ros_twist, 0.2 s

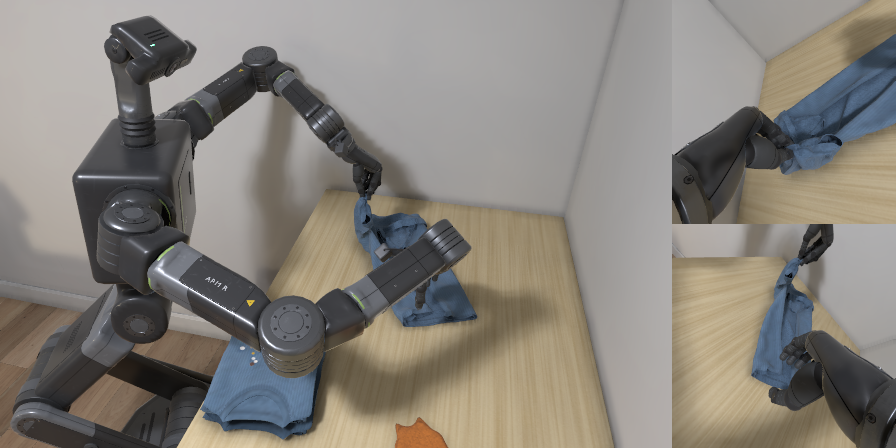R 558 -170 102, 0 1 -100, 10 100 1, 47, tips 15 16 124, 21 78 125, 4 78 125, -12 78 121, -28 80 109. L 508 182 147, -2 0 -100, -100 -7 2, 0, tips 14 -40 125, 22 -53 126, 5 -50 125, -13 -47 121, -27 -48 110. Base. Camera 300 -960 791, 9 84 -54, 99 -12 -1

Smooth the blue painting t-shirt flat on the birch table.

right_twist: {linear: {x: 0.000, y: 0.000, z: 0.000}, angular: {x: 0.00, y: 0.00, z: 0.00}}
right_gripper: {position: 0.047}
right_thumb: {thumb_x: 0.000, thumb_y: 0.000, thumb_z: 0.000}
right_index: {index_x: 0.000, index_y: 0.000, index_z: 0.000}
right_middle: {middle_x: 0.000, middle_y: 0.000, middle_z: 0.000}
right_ring: {ring_x: 0.000, ring_y: 0.000, ring_z: 0.000}
right_little: {little_x: 0.000, little_y: 0.000, little_z: 0.000}
left_twist: {linear: {x: 0.059, y: -0.002, z: -0.011}, angular: {x: -0.02, y: 0.14, z: -0.14}}
left_gripper: {position: 0.000}
left_thumb: {thumb_x: 0.000, thumb_y: 0.000, thumb_z: 0.000}
left_index: {index_x: 0.000, index_y: 0.000, index_z: 0.000}
left_middle: {middle_x: 0.000, middle_y: 0.000, middle_z: 0.000}
left_ring: {ring_x: 0.000, ring_y: 0.000, ring_z: 0.000}
left_little: {little_x: 0.000, little_y: 0.000, little_z: 0.000}
cmd_vel: {linear: {x: 0.000, y: 0.000}, angular: {z: 0.00}}
